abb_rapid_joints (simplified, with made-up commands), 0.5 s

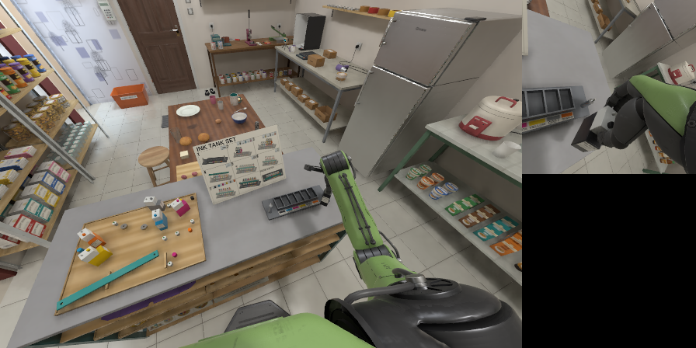R joints 17 28 104 -102 34, 491 -389 183, -20 -9 -97, 74 -67 -9, 35, tips 14 22 124, 24 72 125, 6 72 125, -10 43 56. Torso joints 866. Base. Camera 127 -17 759, 65 -14 -75, -21 -98 0
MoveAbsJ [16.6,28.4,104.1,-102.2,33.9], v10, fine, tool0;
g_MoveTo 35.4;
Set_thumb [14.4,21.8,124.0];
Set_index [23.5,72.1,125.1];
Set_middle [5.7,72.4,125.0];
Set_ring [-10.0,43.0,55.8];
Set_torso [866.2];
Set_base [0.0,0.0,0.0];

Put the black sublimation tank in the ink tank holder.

MoveAbsJ [19.4,12.9,108.9,-94.3,8.1], v300, fine, tool0;
g_MoveTo 20.9;
Set_thumb [17.4,45.9,118.0];
Set_index [23.2,59.5,122.5];
Set_middle [5.4,60.6,121.1];
Set_ring [-10.0,42.5,56.0];
